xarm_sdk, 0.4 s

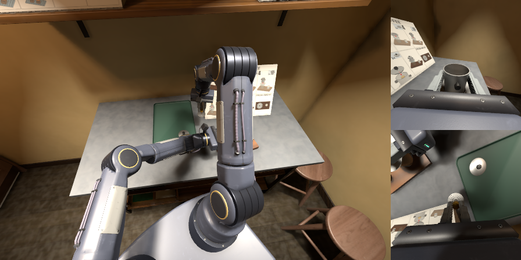R 507 -438 141, 0 0 -100, 70 72 0, 16. L 297 -458 125, -37 -93 -7, -93 37 1, 55. Base. Camera 33 -47 765, 49 -36 -80, -59 -80 0
right.set_servo_cartesian([507.1, -438.3, 141.1, 179.9, 0.1, 135.8])
right.set_gripper_position(120)
left.set_servo_cartesian([296.8, -458.5, 125.3, 173.9, -85.9, -105.3])
left.set_gripper_position(427)
base.move(0.0, 0.0, 0.0)

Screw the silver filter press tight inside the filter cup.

right.set_servo_cartesian([453.5, -465.5, 172.4, 180.3, 0.0, 153.8])
right.set_gripper_position(84)
left.set_servo_cartesian([297.0, -458.4, 125.3, 175.1, -86.0, -106.5])
left.set_gripper_position(380)
